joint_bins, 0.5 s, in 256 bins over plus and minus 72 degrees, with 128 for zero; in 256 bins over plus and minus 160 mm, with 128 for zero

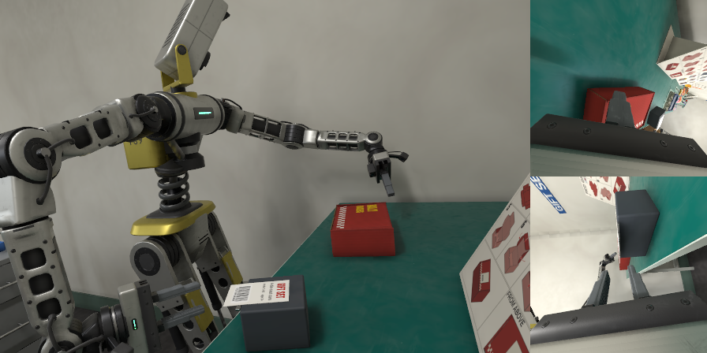R joints 13 83 -98 82 45 85 86, 234 -393 79, 70 71 -2, 10 -13 -99, 33. L joints 60 35 -59 45 109 -69 -1, 600 224 107, 19 -68 -71, 1 -72 69, 0. Torso joints 451. Base. Camera 565 -888 379, -31 94 -16, 95 29 -13

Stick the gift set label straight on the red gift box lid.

126 125 127 121 136 134 144 76 128 128 128 128 128 128 128 0 128 128 128 128
